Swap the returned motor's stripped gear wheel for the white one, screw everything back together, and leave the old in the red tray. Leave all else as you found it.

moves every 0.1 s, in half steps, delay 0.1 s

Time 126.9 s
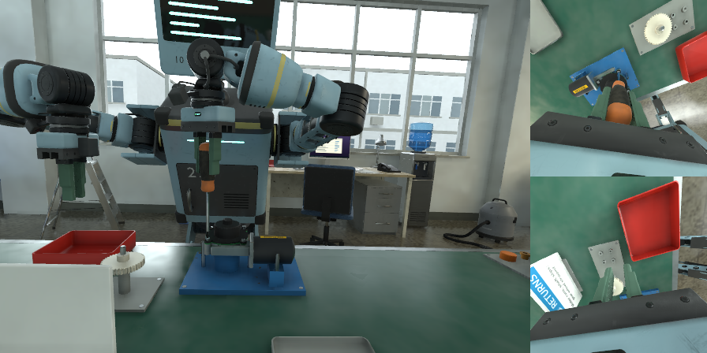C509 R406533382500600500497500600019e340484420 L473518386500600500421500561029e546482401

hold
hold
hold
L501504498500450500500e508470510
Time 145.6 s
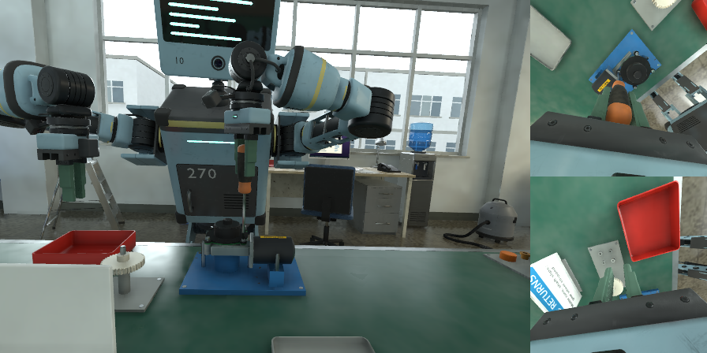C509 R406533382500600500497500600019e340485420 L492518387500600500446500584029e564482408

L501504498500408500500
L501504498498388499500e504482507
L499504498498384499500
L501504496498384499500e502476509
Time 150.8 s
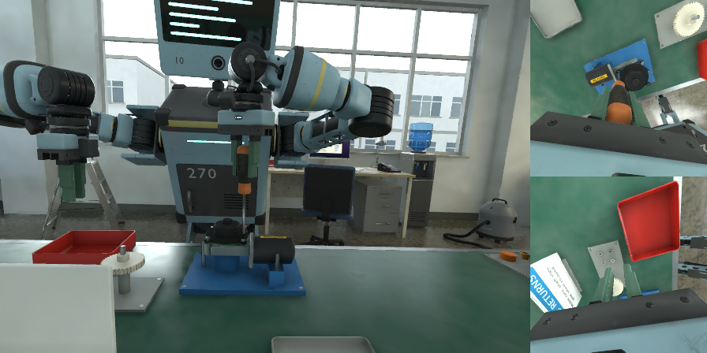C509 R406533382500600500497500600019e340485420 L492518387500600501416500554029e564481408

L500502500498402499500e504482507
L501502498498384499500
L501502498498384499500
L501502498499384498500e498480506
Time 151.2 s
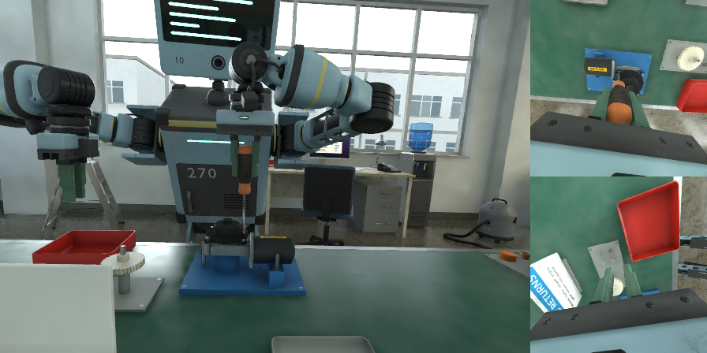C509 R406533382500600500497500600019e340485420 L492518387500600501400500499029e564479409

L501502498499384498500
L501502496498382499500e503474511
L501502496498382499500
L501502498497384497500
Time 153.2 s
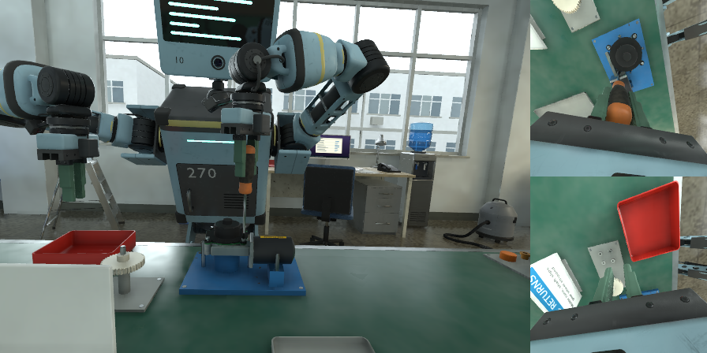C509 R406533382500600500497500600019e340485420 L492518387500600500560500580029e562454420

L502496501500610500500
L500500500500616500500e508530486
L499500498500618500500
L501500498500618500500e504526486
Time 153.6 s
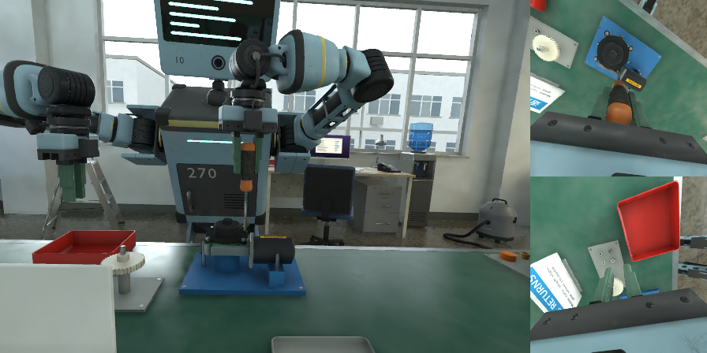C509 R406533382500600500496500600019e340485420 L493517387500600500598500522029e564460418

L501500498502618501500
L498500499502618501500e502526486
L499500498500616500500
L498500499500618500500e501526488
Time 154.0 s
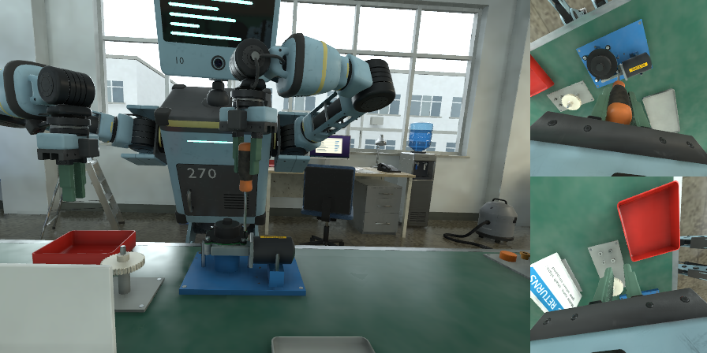C509 R406533382500600500497500600019e340485420 L493517387500600500578500438029e565466415

L498502499500618500500
L498500499500618500500e499522489
L498500499500618500500
L498500501502618501500e498520491
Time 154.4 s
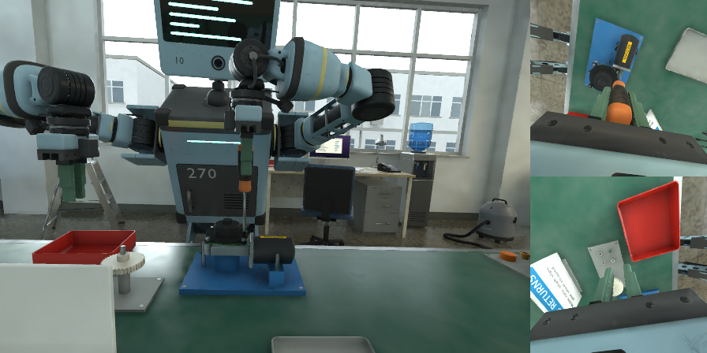C509 R406533382500600500497500600019e340485420 L492517386500600500490500401029e564473411

L499500502502616501500
L498498499500618500500e496520491
L500500500500618500500
L499502502502618501500e500518494
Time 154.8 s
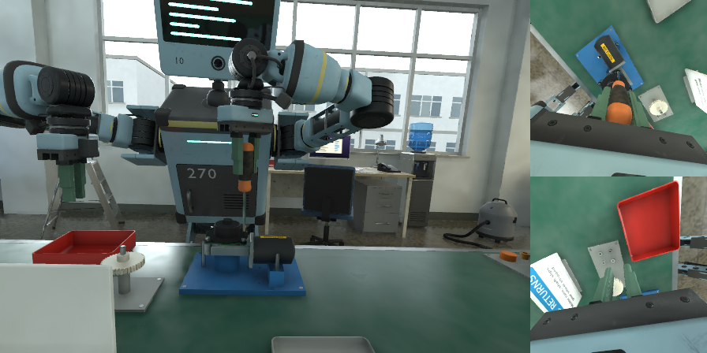C509 R406533382500600500497500600019e340485420 L492517386500600500423500436029e564476410

L499502502502616501500
L499500502499618502500
L499500502499610502500e501516496
L502506501500576500500
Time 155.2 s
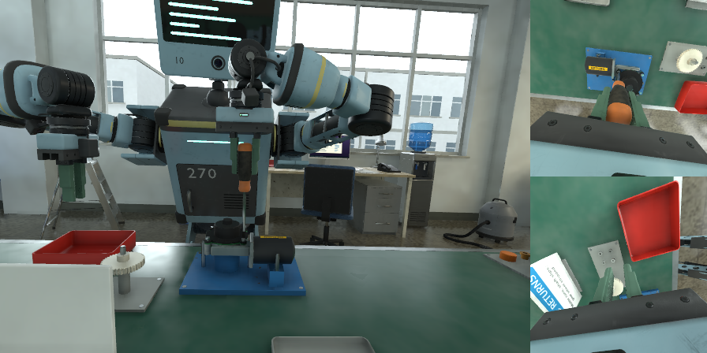C509 R406533382500600500497500600019e340485420 L492517387500600500402500519029e563481408

L500510500500538500500e500500500
L500508500502514501500e501494502
L500502500500504500500
hold
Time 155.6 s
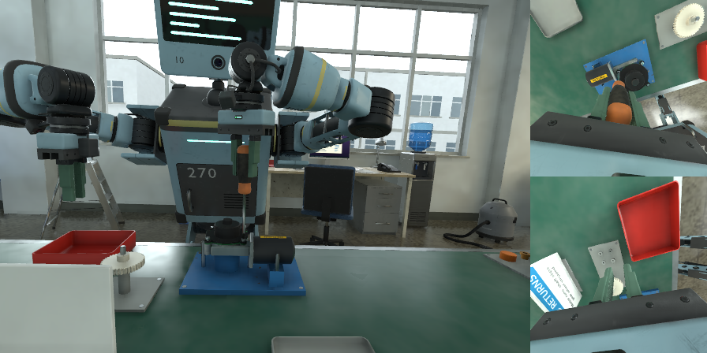C509 R406534382500600500497500600019e340485420 L492518387500600500416500554029e564481408

hold
L501502498500450500500
L501502498498402499500
L501502498498386499500e502480507
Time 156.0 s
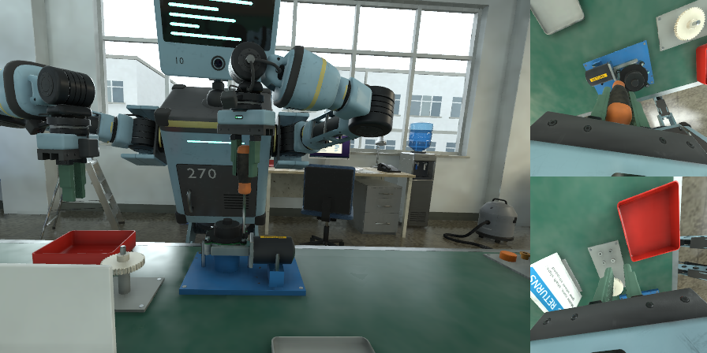C509 R406533382500600500497500600019e340485420 L492518387500600500409500541029e564481408

L501502498498384499500
L501502496498384499500e502476509
L501502496499384498500
L501502496499384498500e498476508
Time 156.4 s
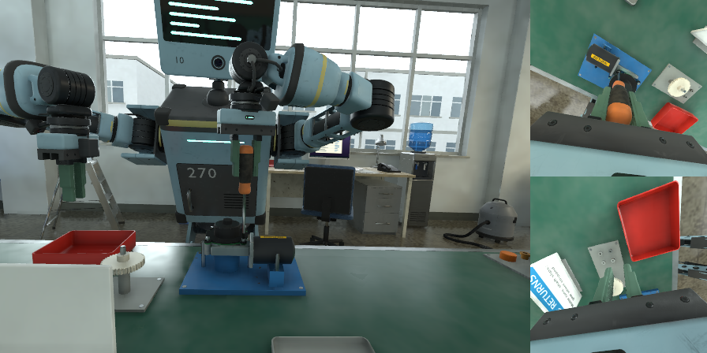C509 R406533382500600500497500600019e340485420 L492518387500600501415500448029e564476410

L501502498499384498500
L502502499496384499500e501476511
L502502499496384499500
L502502499499384498500e499476510
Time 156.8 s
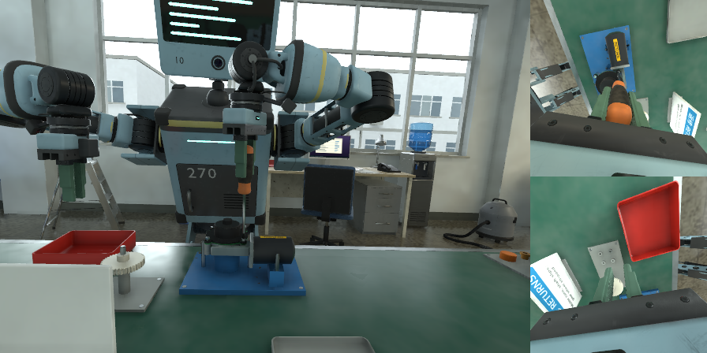C509 R406533382500600500497500600019e340485420 L492518387499600501486501401029e565471412

L503502497499384498500
L502502499499384498500e499474512
L502502499497384497500
L502502501497384497500e494470513
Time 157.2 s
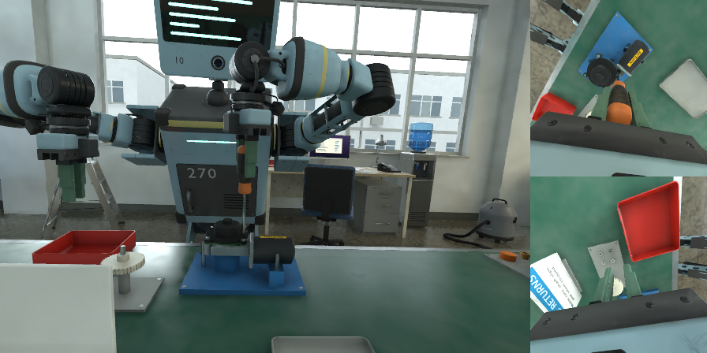C509 R406533382500600500497500600019e340485420 L492518387499600501558501419029e565467414

L502502501499384498500
L502502501499384498500e494468515
L502502501499384498500
L502502501499384498500e492468516
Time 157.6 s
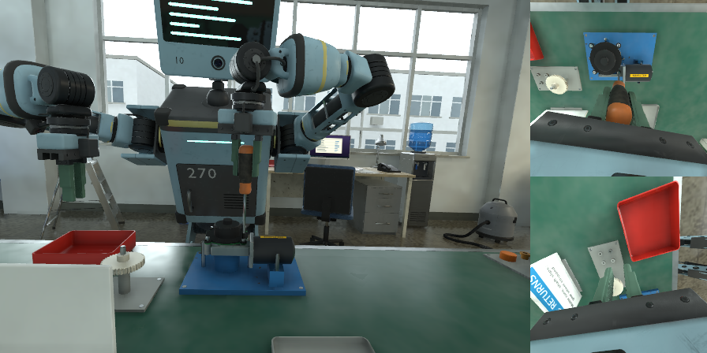C509 R406533382500600500497500600019e340485420 L492519387499600501600501503029e564460418

L500502500499384498500
L500502500499384498500e483464516
L500500500499398498500
L500494500501466498500
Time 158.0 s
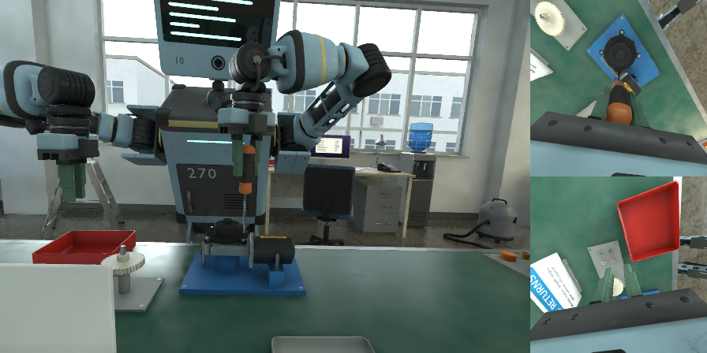C509 R406533382500600500497500600019e340485420 L492519387499600500570500571029e562454420

L502488499501544498500
L502490499500592500500
L500496500500610500500
L500500500500616500500e508532484
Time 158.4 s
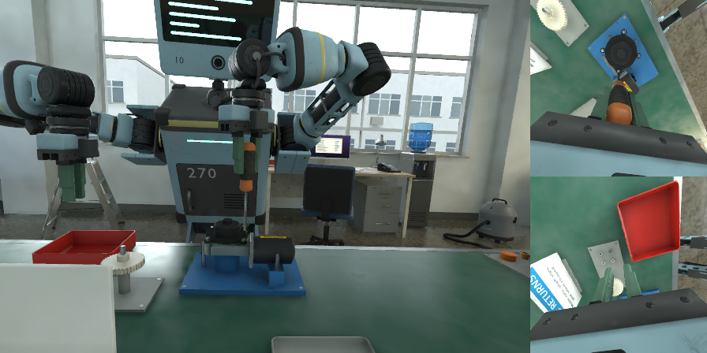C509 R406533382500600500497500600019e340485420 L493517387500600500580500560029e563456420

L501500498500616500500
L501500498502618501500e504530485
L501500498502618501500
L498500499500618500500e503524488
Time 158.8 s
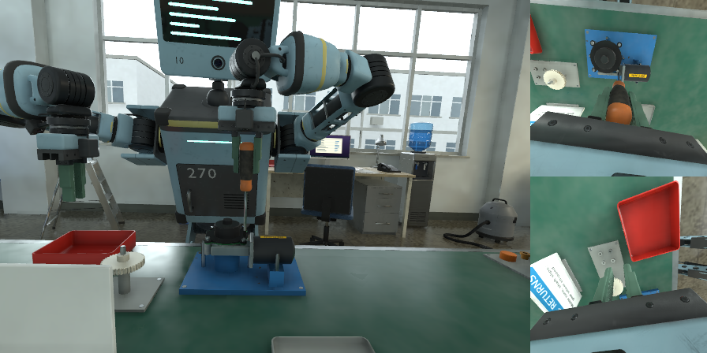C509 R406533382500600500497500600019e340485420 L493517387500600500597500477029e564463416

L499500498500616500500
L498500499500618500500e499524487
L498500499500618500500
L498500499500618500500e499522489
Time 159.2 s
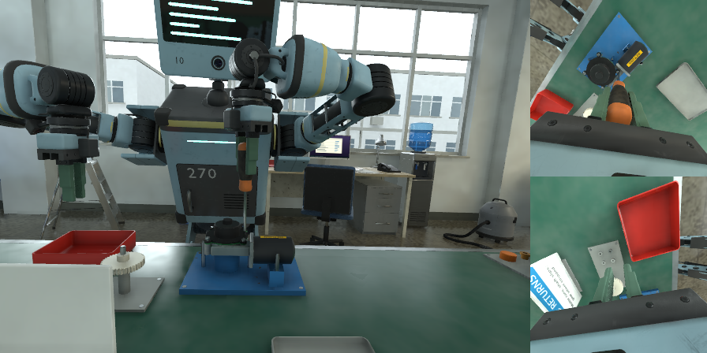C509 R406533382500600500497500600019e340485420 L492517387500600500543500410029e565469413

L498502499502618501500
L498500499502618501500e498520491
L498500499500618500500
L498500501500616500500
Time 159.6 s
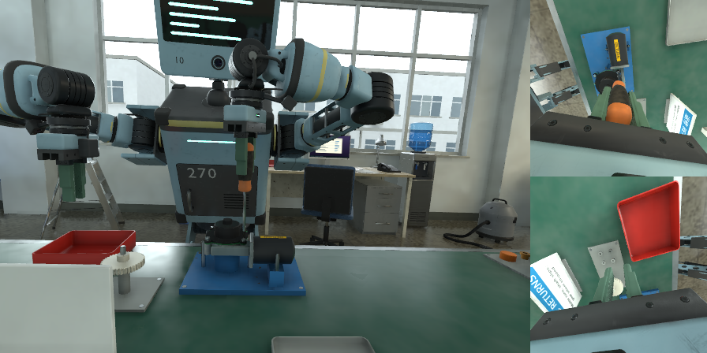C509 R406534382500600500497500600019e340485420 L492517386500600500448500415029e564475410

L499500502502618501500e498522491
L499500502502618501500
L499500502499618502500e500520494
L499502502499618502500
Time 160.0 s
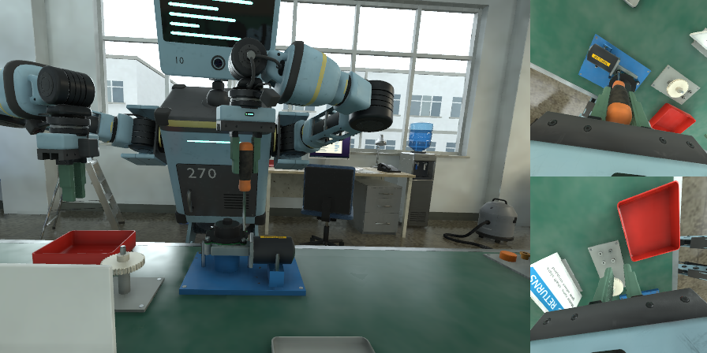C509 R406533382500600500497500600019e340485420 L492517386500600500403500476029e564479409

L500500500500610500500e499514496
L499506502502576501500
L499508502502536501500e505496503
L502508501500514500500
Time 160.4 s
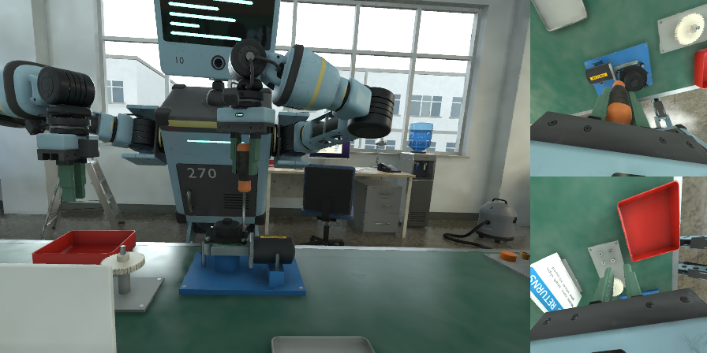C509 R406533382500600500497500600019e340485420 L492517387500600500413500549029e563482408

hold
hold
hold
L501502498500450500500
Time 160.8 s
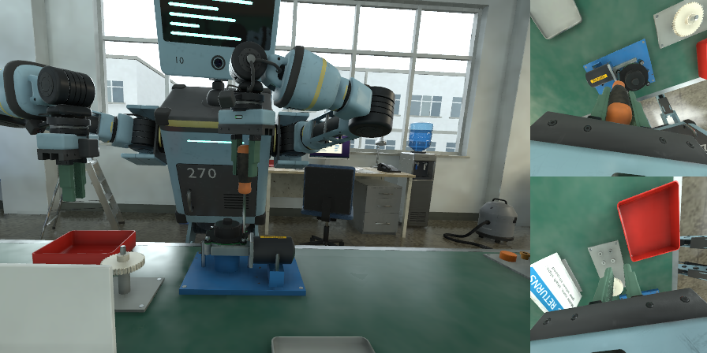C509 R406533382500600500497500600019e340485420 L492518387500600500416500555029e564481408

L499502498501402498500e499484504
L499502498499384498500
L501502498499384498500e500480506
L501502496498384499500
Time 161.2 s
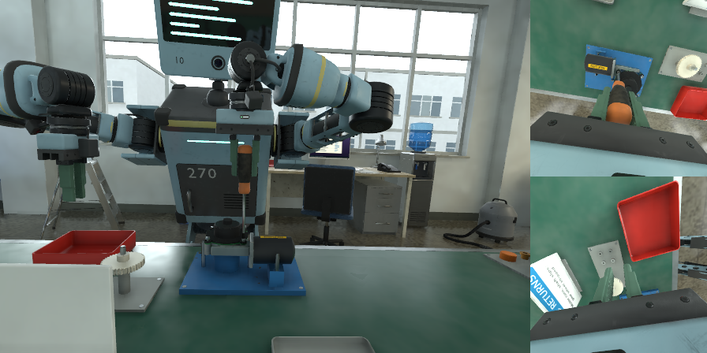C509 R406533382500600500497500600019e340485420 L492518387500600500401500489029e564479409

L501502496498384499500e504478509
L501502496498382499500
L502502499498384499500e503476511
L502502499497384497500
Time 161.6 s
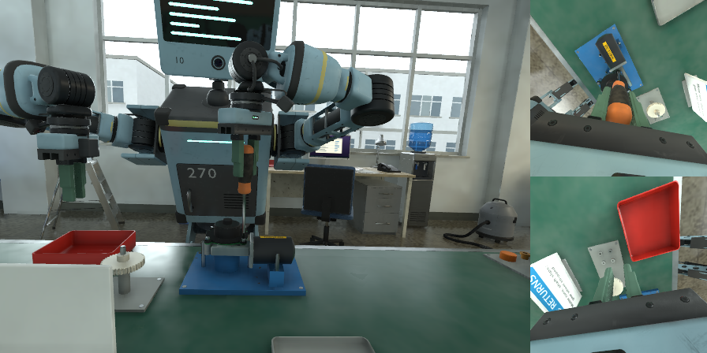C509 R406533382500600500497500600019e340485420 L492518387500600501454501411029e565473411

L502502499499384498500e499476510
L502502499499384498500
L502502499499384498500e501474513
L502502499497384497500
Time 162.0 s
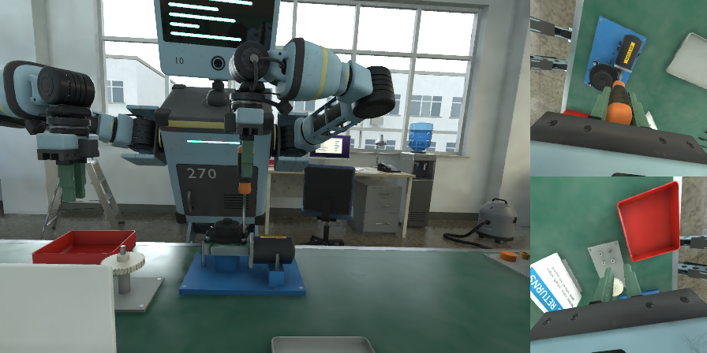C509 R406533382500600500497500600019e340485420 L492518387499600501528501404029e565470413

L502502501497384497500e499474512
L502502501499384498500
L502502499499384498500e496468515
L502502501499384498500
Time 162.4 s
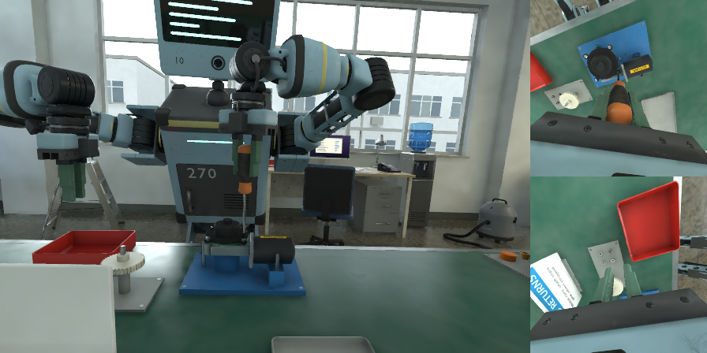C509 R406533382500600500497500600019e340485420 L492518387499600501596501471029e564462416

L502502501499384498500
L502502501499384498500e490466516
L500502500499384498500
L499502502499384498500e485466517
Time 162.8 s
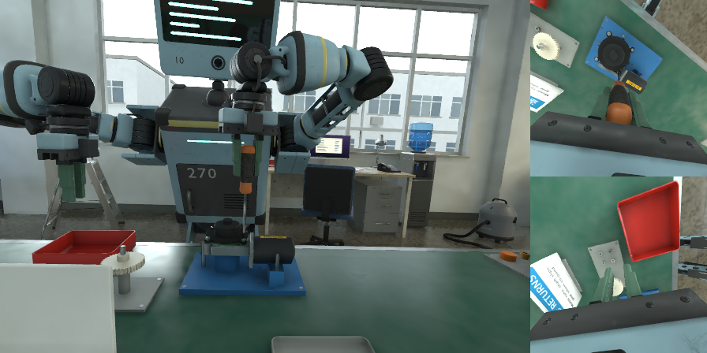C509 R406533382500600500497500600019e340484420 L492518387499600501584501555029e563456420

L500500500499398498500
L500494500501468498500
L502488499501544498500
L502490499500590500500
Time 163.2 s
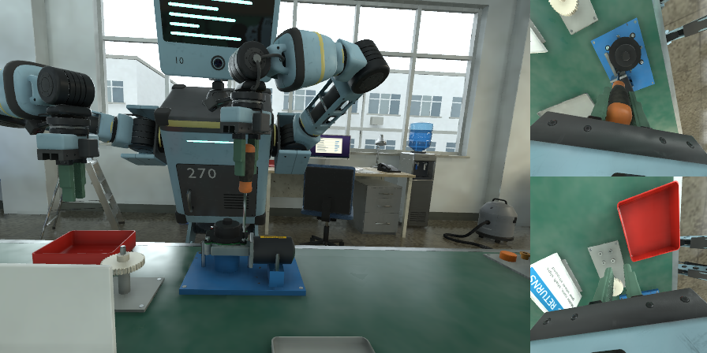C509 R406533382500600500497500600019e340485420 L493517387500600500567500574029e562454421

L500496500500610500500
L501500498500618500500e508532484
L501500498500618500500
L501500498502616501500e506530485
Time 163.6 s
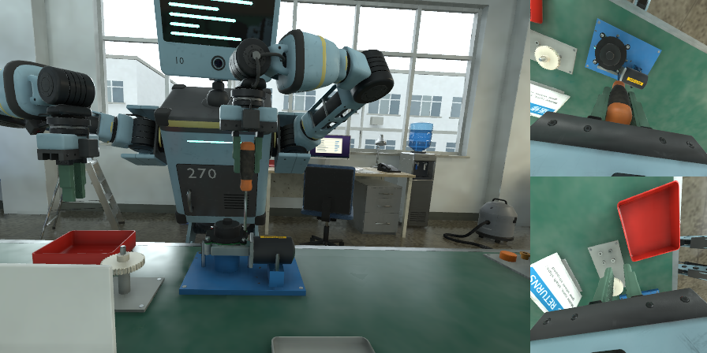C509 R406533382500600500496500600019e340485420 L493517387500600500600500509029e564459418

L501500498502618501500
L499500498500618500500e501522488
L499500498500616500500
L498500499500618500500
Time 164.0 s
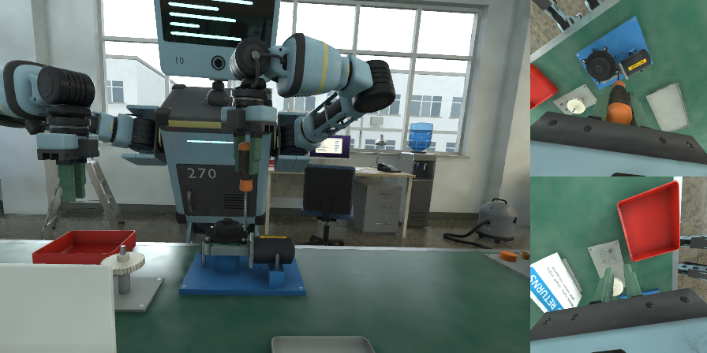C509 R406533382500600500497500600019e340485420 L493517386500600500570500429029e565466415

L498502499500618500500e499526487
L498500499500618500500
L498500499502616501500e498518491
L498500501502616501500
